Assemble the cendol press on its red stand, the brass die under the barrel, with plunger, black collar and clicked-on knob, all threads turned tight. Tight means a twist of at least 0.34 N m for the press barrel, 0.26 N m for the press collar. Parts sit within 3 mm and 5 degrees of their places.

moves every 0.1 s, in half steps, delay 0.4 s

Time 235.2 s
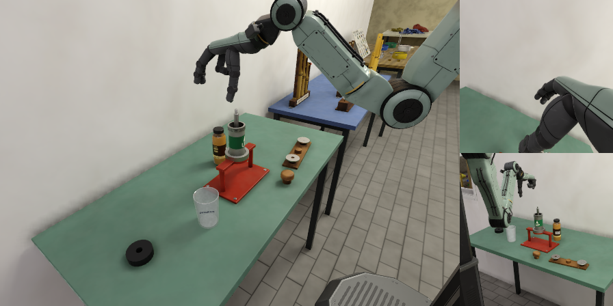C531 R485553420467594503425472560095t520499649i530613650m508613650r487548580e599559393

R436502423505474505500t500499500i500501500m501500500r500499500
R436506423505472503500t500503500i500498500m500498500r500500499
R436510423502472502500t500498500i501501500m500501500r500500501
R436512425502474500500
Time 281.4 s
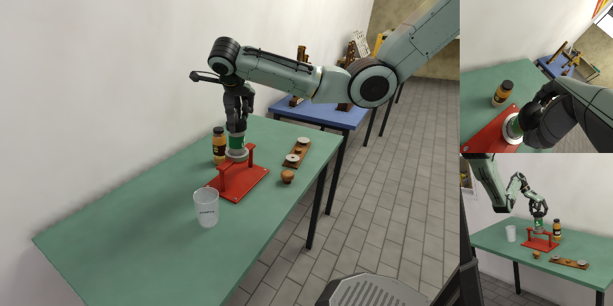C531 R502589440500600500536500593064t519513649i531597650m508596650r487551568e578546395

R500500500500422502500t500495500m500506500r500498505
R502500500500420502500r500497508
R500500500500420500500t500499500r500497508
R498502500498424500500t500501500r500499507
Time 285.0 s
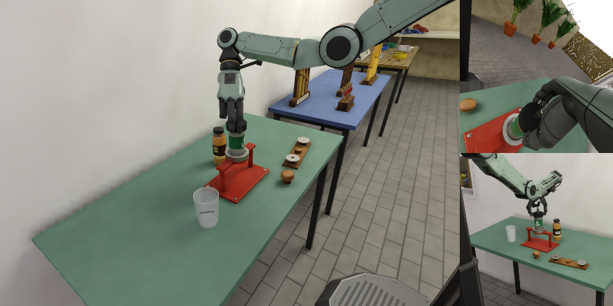C531 R502589439500600500492500400068t519511649i531599650m508598650r487548580e572530426

R502500498500582502500t502518498i499491499r500500497
R499500496500586502500t501516499i500492500m500492499r500500497
R500500498500584500500t502513499i499494500m500494499r500501497
R500500498500580500500t502511499i500496500m500495499r500501497
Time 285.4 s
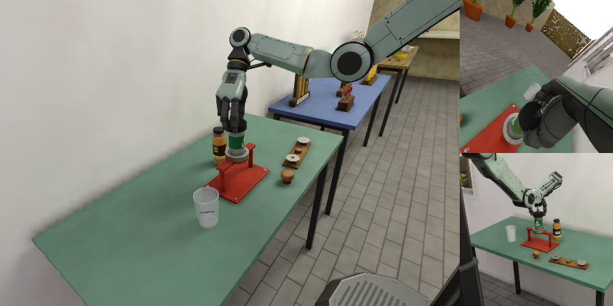C531 R501589440501600500454500411062t519514649i530596650m508596649r487548576e580539423

R500500498500578500500t502509499i500497499m500496499r500501497
R500500498502574500500t502508499r500501497
R500500498502572500500t502507500i500498500m500497500
R500500498502570502500t502508500m500496500r500502499
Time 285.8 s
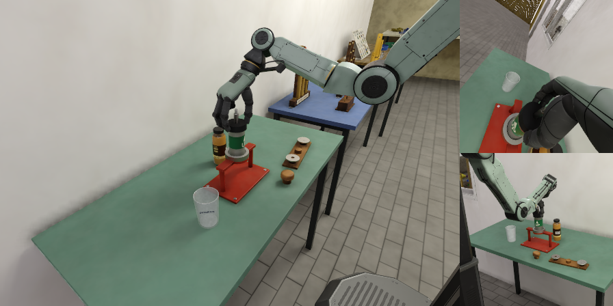C531 R501589440501600499411500455062t518514649i531595650m508595650r487549572e594552414

R500500498502570500500t502509500i499497500
R500500498500568500500t502510499i499496499m500495499r500501499
R500500500502568500500
R500500500502570500500i500496500
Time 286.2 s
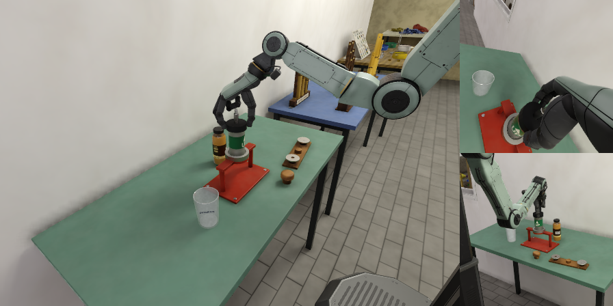C531 R501589440500600499400500510063t518513649i531596650m508595650r487550569e603558405

R500500498502572500500
R500500498500572498500
R498500500500572498500
R500500500502574498500
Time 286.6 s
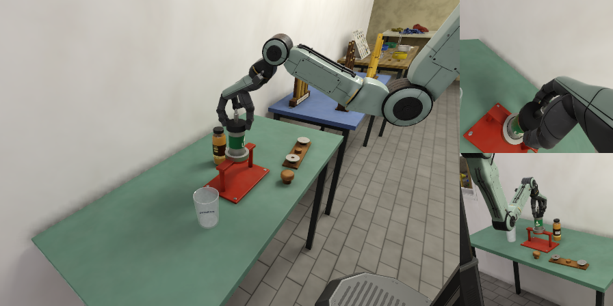C531 R502589440500600499418500558063t519514648i530596650m508595650r487551568e605560398

R500500500502578498500
R500500500500582498500t504508500
R502500500500582498500t505508500i499498499m499495499
R502498500500570498500t506507500
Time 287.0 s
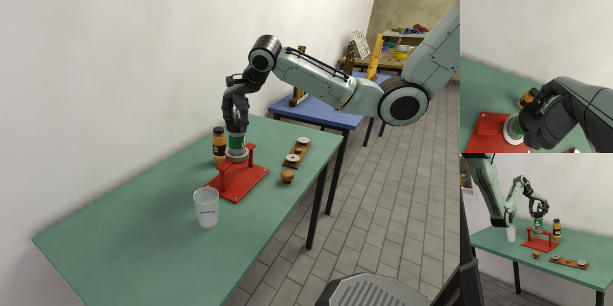C531 R502589440499600499460500592063t517514648i531595650m509596650r487551568e599558395

R500498500500554498500t508506501i499498500r500500501
R498498500500532500500t510507501i499497500
Ri499496500
Rt506509500i499495500
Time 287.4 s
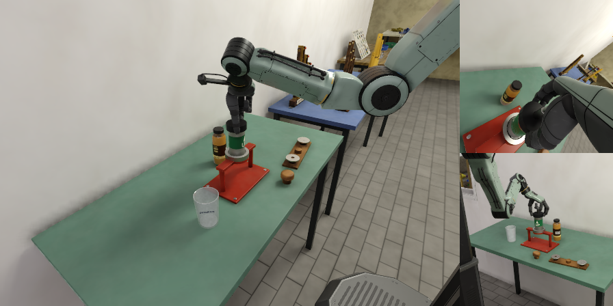C531 R502589440500600500518500598062t514514648i531595650m509595650r487551568e585551395

R498498500500502498500r500500499
Rt506510500
hold
Rt505507500i499496500
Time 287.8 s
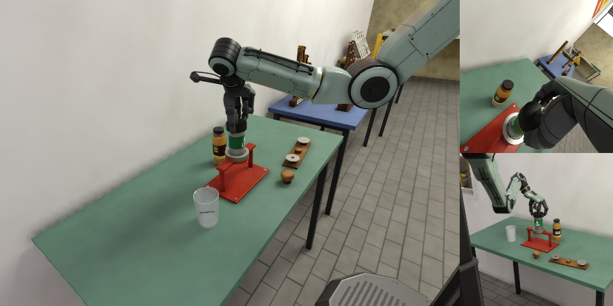C531 R502589440500600500536500593062t517514649i531596650m508595649r487551568e579547395

R500500502500500502500t502502500i500498500m500499500
Rt500499500i500500499m500501500
R498500500500498500500i500501500
R498500500500494500500t500499500m500501500
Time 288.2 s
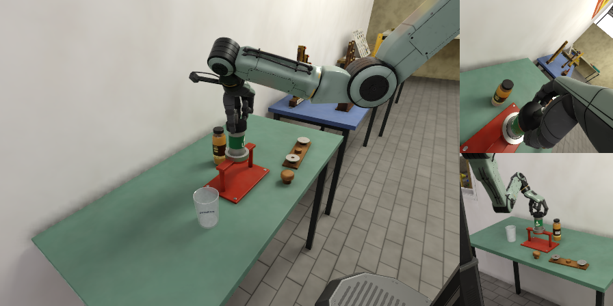C531 R502589440501600499537500593062t518514649i531596650m508595649r487551568e578546396

R498500500500478500500i500501500m500501500
R500500500500458500500t501497500i500503500m500503500
R502500500500438500500t501495500i500506500m500507500r500499503
R502500500500424500500t501496500m500507500r500499506
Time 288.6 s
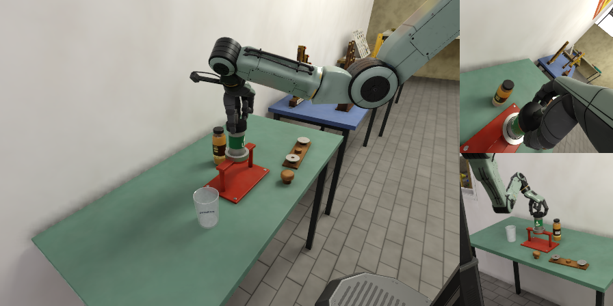C531 R502589440500600500535500594065t517512649i531597650m508596650r487551568e579546395

R500500500500420502500t501499500m500504500r500499506
R500500500500422502500t501501500r500499507
R500500500500424502500t501501500i499500500r500499506
R500500498500426500500r500498505
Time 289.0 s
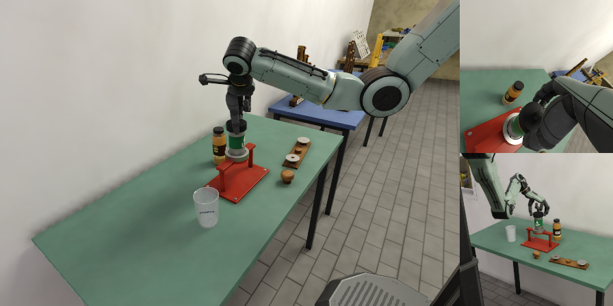C531 R502589440501600499499501600073t518509649i531601650m508601650r487551569e586552395

R500500498498430500500r500499503
R498500500498432502500
R500502500498432502500
R500502498498432500500
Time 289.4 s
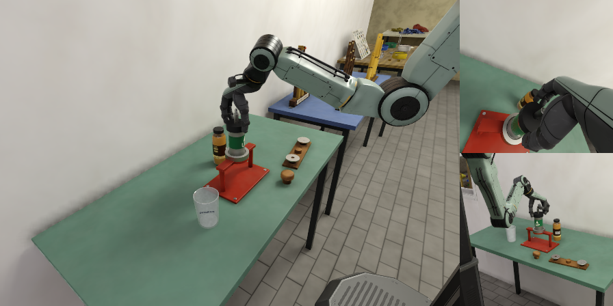C531 R502589440501600500443500582075t519509649i531603650m508604650r487549578e600558395

R500500498498432500500
R500500500498430500500
R500500500498430500500
R500500498498430500500
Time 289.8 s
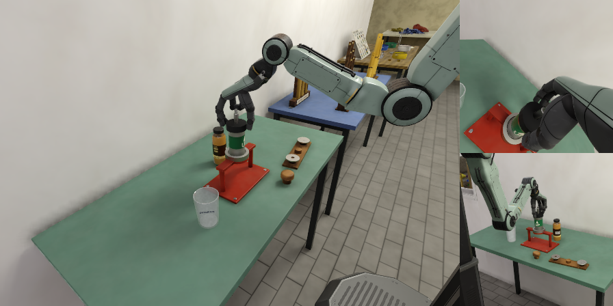C531 R502589440501600500409500542075t519509649i530603650m508603650r487548580e605560399

R500500498498428500500
R500500500498424500500
R500500500498420498500
R500500500498418498500
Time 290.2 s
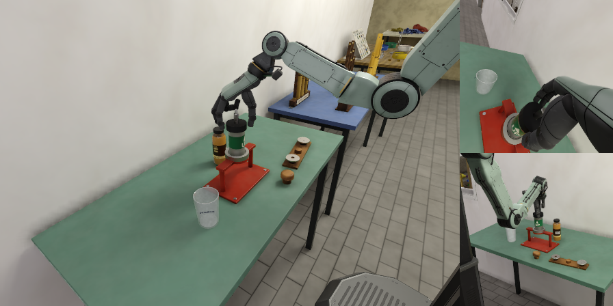C531 R501589440500600501400500491075t519509649i530603650m508603650r487548580e603558405

R500498500498418498500
R502498498498420498500
R502498498500432498500
R502498500500450500500
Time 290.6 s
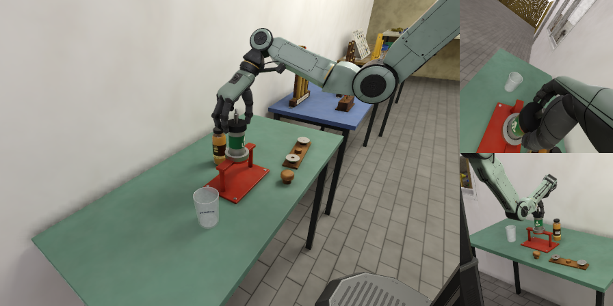C531 R501589440500600501423500437075t519509649i530603650m508603650r487548580e594551415

R502498500500474500500
hold
hold
hold
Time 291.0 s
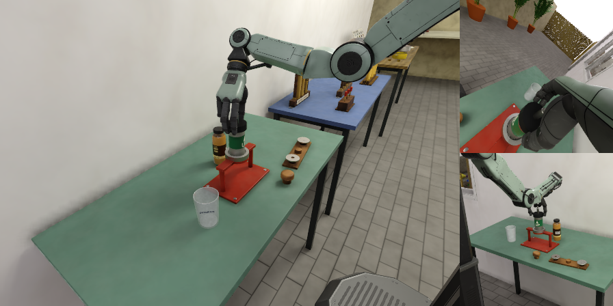C531 R502589439500600500467500406075t519509649i530603650m508603650r487548580e580539423

R498500500t501501500i500499500m500498500
R498500500500502500500t501505500i500496500m500495500
R500500500500504500500
R502500500500506500500t500505500i500496500m500495500
R502500500500506500500t500499500i501500500m501500500
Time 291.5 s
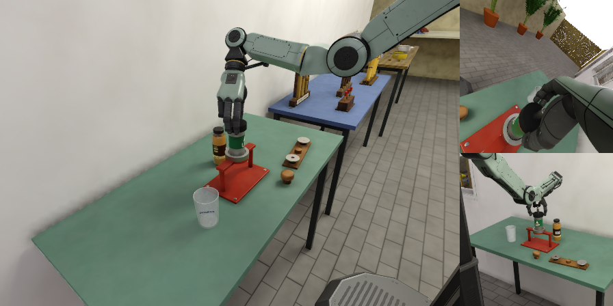C531 R502589439500600500474500403075t519509649i530603650m508603650r487548580e577536424

R500500500500510500500t500504500i500499500m500499500r500500499
R500500498500528500500t501511499i500496499m500496499r500500497
R500500498500548500500t502519498i499492499m499492498r500500496
R502500500500566500500t502519498i499492499
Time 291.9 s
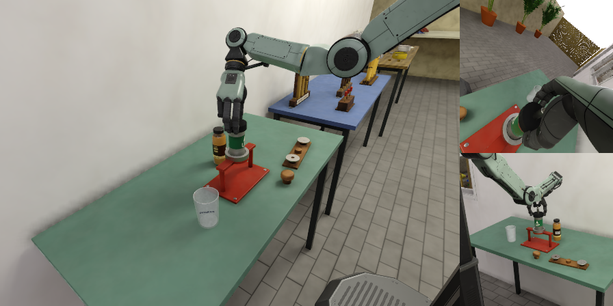C531 R502589440500600500471500404068t519512649i530599650m508599650r487548580e578537424

R502500498500580500500t505518499i499492500m500492500r500500497
R501500496500586500500t510514500i499493500m500493500r500500497
R501500496500586500500t517511501i498495500m500495500r500500497
R503500495500584500500t517507501i498497500m499497499r500501497
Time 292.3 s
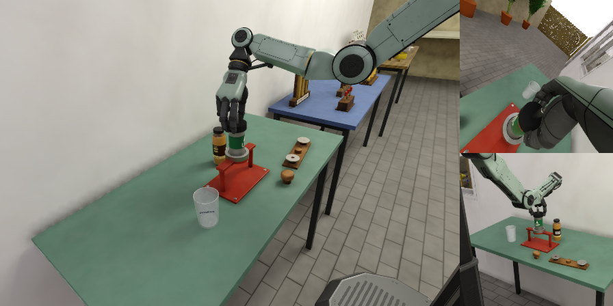C531 R501589440500600500452500412062t516514648i531596649m508596649r487548577e583542422

R503498495500580502500t515506501i498498500m499499500r500501497
R504500491500576502500t514504501i499498500m499500500r500501497
R501500494500574500500t511503501i499499500r500501499
R500500498502574500500r500500501
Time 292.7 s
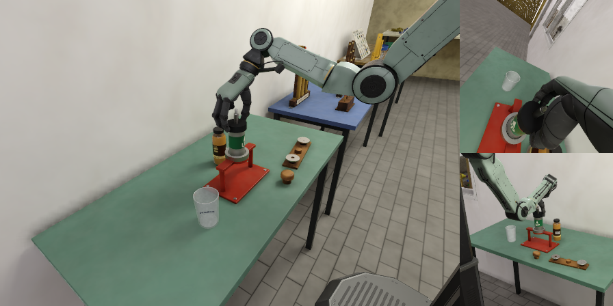C531 R501589440501600500411501454059t508516648i532595650m508594650r487548573e595552413

R498500500502572500500t506507500i499497500m500496499
R500500502502570500500t504511499i500495499m500494498r500501500
R500500500502570500500t503513499m500494499r500501498
R498500498502570500500t506513499i499494499
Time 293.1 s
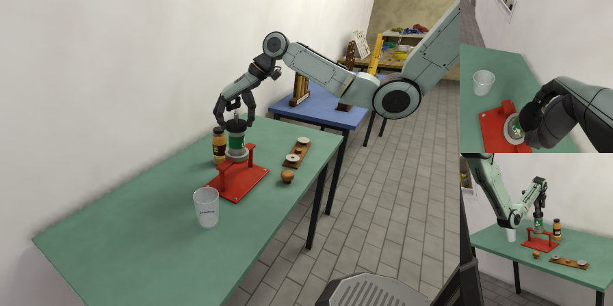C531 R502589440500600499400501509063t516514649i531596650m508596650r487550570e604558404

R498500498502570500500t510511500i498495500r499501498
R497500496502572500500t514509500i498495500m500497499r499501498
R495498497502574500500t512506500i499497500m500498499
R495498497502578500500t510505500i499497500m500499500r501500500
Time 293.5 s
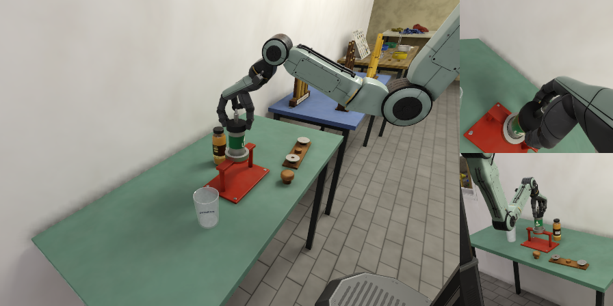C531 R502590440500600499418501558062t514515648i531596650m508596649r487551570e605560398

R498500498500584498500t508507500r500499502
R498498500500574498500t507508500m499497500r500499501
R500498500502560498500t505510500i499496500m499495499
R500498500502538498500r500501499
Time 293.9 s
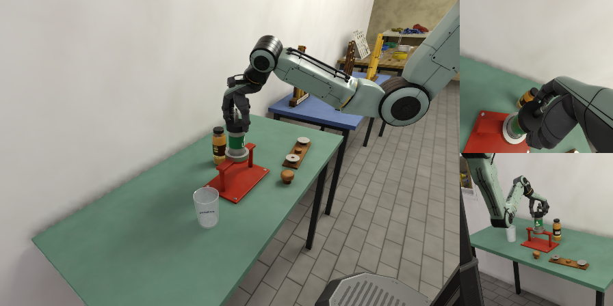C531 R502590440500600499458500591062t515514648i531596650m508595649r486552568e599558395

hold
Rt508509500r500501499
hold
Rt509509500
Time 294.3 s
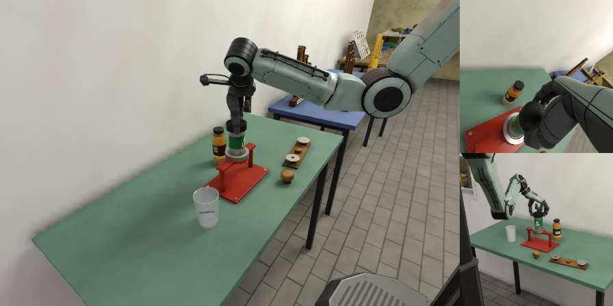C531 R502590440500600500511500599062t517514648i531596650m508596650r486551569e586551394

R498498502500504500500t509518499i498492499m500492499r500499501
Rt510529496i498486498m500487497
R498500502500512500500t510533494i498484497m500485496
R498500502500520500500t510534493i498483497m500484496r500500499
R498498502500524500500t512534493r500501499
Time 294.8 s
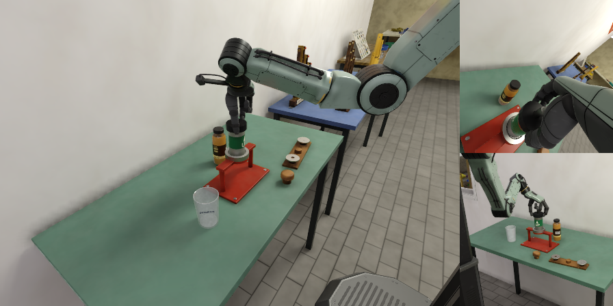C531 R502590440501600500517500599062t515515648i531596650m507596650r486552568e584550395

R498498502500526500500t514533494
R500498502500520500500t517533494
R502498500500512500500t520531495i496486498m499485497
R502498500t522530496i496487498m499486497
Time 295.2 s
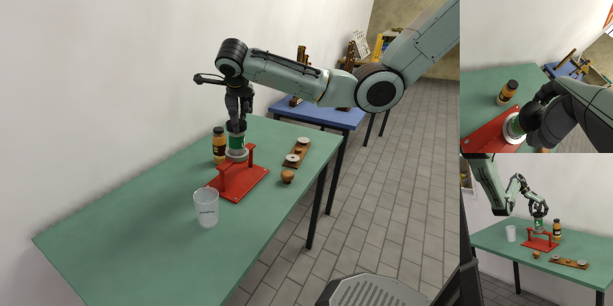C531 R502590440500600500525500597059t512516648i532594650m508595649r486551568e582549395

Rt523527496i495488498m499487497
Rt523526497
Rt522525497i495489499m498488497
hold
R502498502
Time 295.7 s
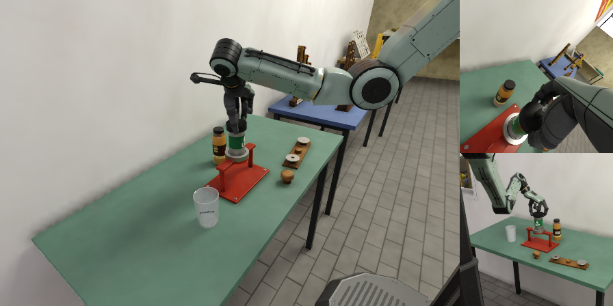C531 R502590440500600500533500595059t509516648i533594650m509595650r486552568e579547395

Ri495488498
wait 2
R502496502t514517499i497492499m500492498
Rt504504500i499498500m500498500
Rt500499500i500501500m500501500
hold
R500496500t502500500i500501500m500502500
Rt502500500i500501500m500502500
Rt502497500i500504500m500504500
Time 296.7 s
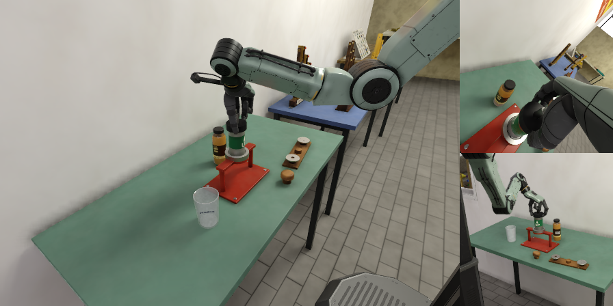C531 R502590440500600500532500595061t510515648i532594650m507595650r486552568e580547395

Rt505494500i499507500m500507500r500498504
Rt509493501i499507500m500507500r500499506
Rt507497501m501505500r500499506
R500498500t505501501i499501500m501501500r500499507
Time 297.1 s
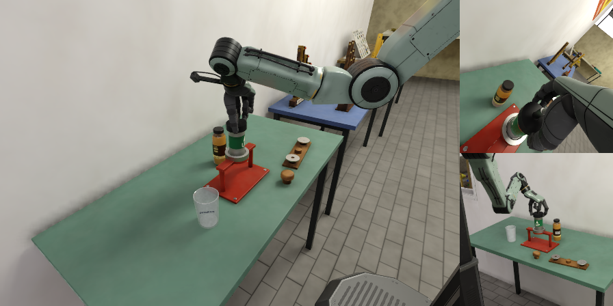C531 R502589440500600500535500594065t509513648i532596650m507596650r486552568e579547395

R504482499500498502500t502503500
R510466498501496504500r500498505
R530474496504492509500
R554492493507490515500
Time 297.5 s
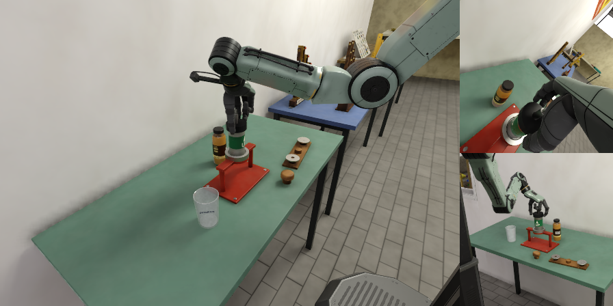C531 R502589440500600500536500593078t517506648i531603650m508604650r486550573e579546395

R566508491510488518500
R564518492512486522500
R564528492515486524500
R566538491514484520500
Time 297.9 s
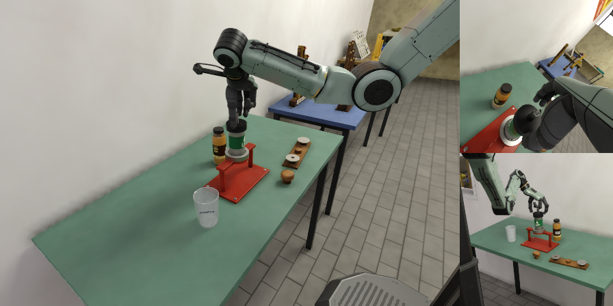C531 R505584440496600501532500595075t519509649i530603650m508603650r486548579e583549395

R567548491513482516500
R570558492512478508500
R572568492510476500500
R568576493507476493500
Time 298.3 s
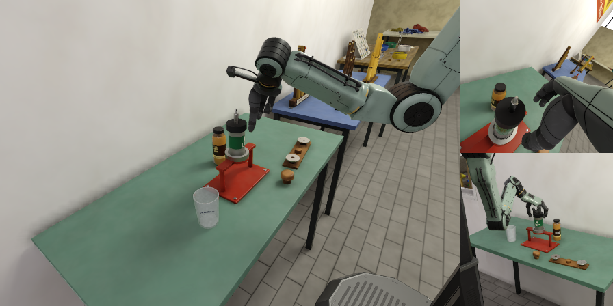C531 R518587439480598509523496597075t519509649i530603650m508603650r486548580e607561390

R560582494504474487500
R550586496500476482500
R542586498496480478500
R530574498495484483500
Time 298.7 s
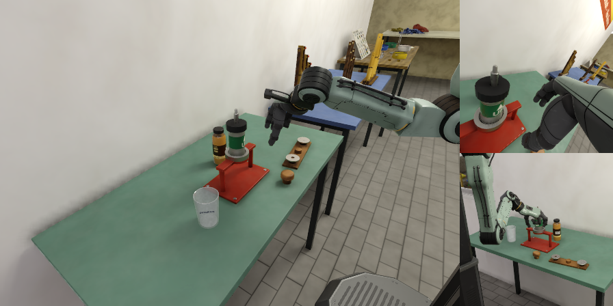C531 R533599437472595514507488599075t519509649i530603650m508603650r486548580e634566386

R518556498498488490500
R510534498
R506516499500498500500
R502506500500498500500
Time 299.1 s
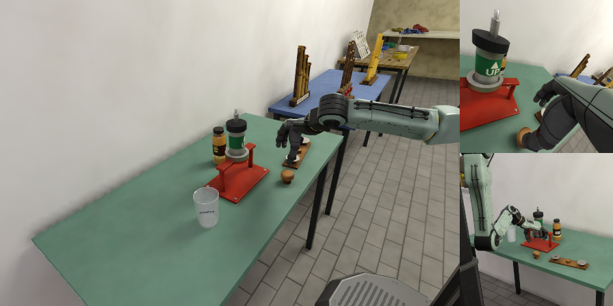C531 R545618435483598509488488599075t519509649i530603650m508603650r486548580e647566383

hold
hold
hold
hold
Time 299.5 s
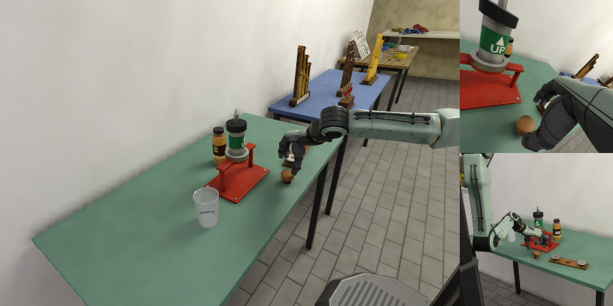C531 R548627435486599507482490598075t519509649i530603650m508603650r486548580e649566383

hold
R498510500497500494500t500501500
R496520503493500487500t500504500i500496500m500496500
R494528503491500485500t500505500m500495500
R494532503491500485500t500505500i500496500m500495500
R498534500493500487500t500505500i500495500m500495500
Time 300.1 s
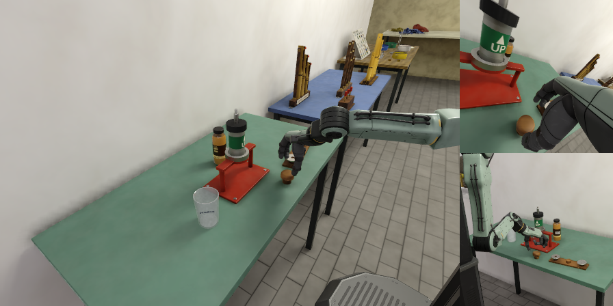C531 R548627435487599507481490598075t519509649i530603650m508603650r486548580e649566383

R500530500496500493500t500504500m500495500
R500522500t500504500i500495500m500495500
R500514500t500504500i500495500m500495500
R500508500t500504500i500495500m500495500
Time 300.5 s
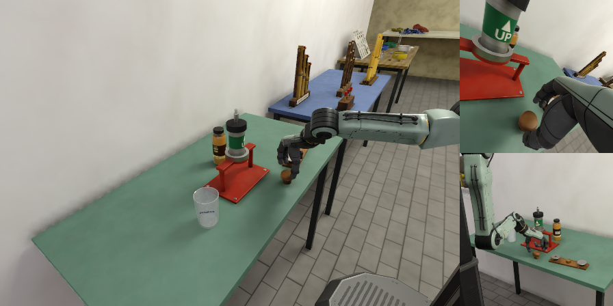C531 R547633435496600501480498598067t519513649i530600650m508599650r486548580e642566384

Rt500504500i500495500m500495500
Rt500504500i500495500m500495500
R500500500t500504500i500495500m500495500
Rt500504500i500495500m500495500
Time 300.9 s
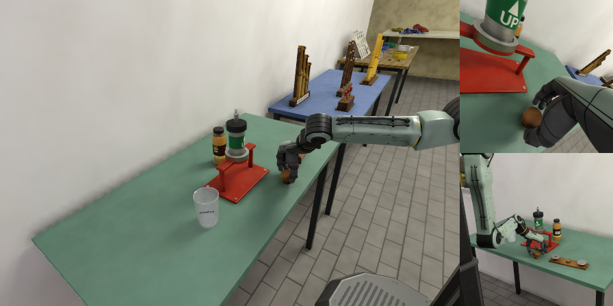C531 R547638435500600500480500598056t519518649i530594650m508593650r486548580e640567385

Rt500504500i500494500m500495500
Rt500499500i500494500m500495500
Rt500506499i500497499m500497499
Rt502522496i499491498m499492497r500501497
